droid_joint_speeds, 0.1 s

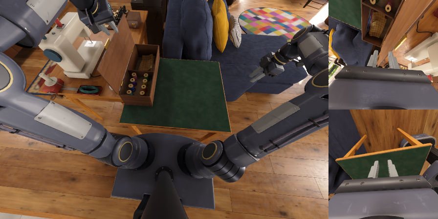R joints 26 31 3 62 -9 83 -109, 504 -441 183, 2 20 -98, -100 7 0, 26. L joints -7 9 -5 76 -18 64 18, 541 296 364, 51 -3 -86, -25 95 -19, 30. Torso joints 403. Base. Head 6 64. Camera 34 6 655, 43 4 -90, 10 -99 0

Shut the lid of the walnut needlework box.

[0.00, 0.00, 0.00, 0.00, 0.00, 0.00, 0.00, 0.77, 0.24, -0.14, -0.02, 0.06, 0.24, 0.02, -0.92, 0.73, 0.000, 0.000, 0.000, 0.00, 0.00, 0.00]
